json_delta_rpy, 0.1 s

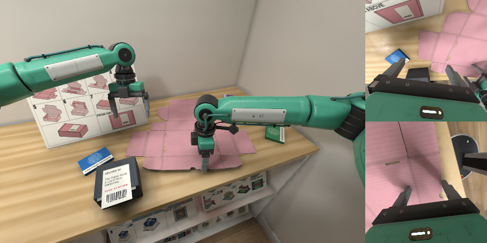R 482 -45 21, -14 -1 -99, -99 -10 14, 83. L 578 230 141, -25 -3 -97, 8 -100 1, 110. Base. Camera 135 6 486, 77 5 -64, 7 -100 0

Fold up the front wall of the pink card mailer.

{"right": {"position": {"x": 0.7, "y": 0.0, "z": 1.3}, "rotation": {"roll": 0.3, "pitch": 1.8, "yaw": 0.0}, "grip": 0.67}}
